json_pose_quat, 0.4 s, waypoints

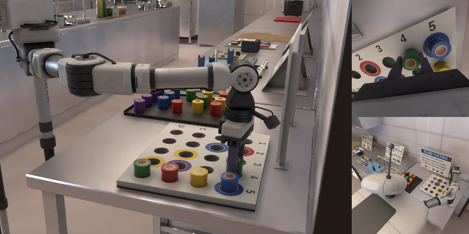R 888 -130 50, -1 1 -100, -13 -99 -1, 42. Base. Camera 1018 -999 487, -29 89 -34, 95 32 2
{"arm": {"position": [0.888, -0.130, 0.050], "rotation": [0.004, -0.998, 0.064, 0.003], "gripper": 0.042}, "base": [0.000, 0.000, 0.000]}

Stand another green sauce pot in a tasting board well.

{"arm": {"position": [0.888, -0.130, 0.040], "gripper": 0.056}}
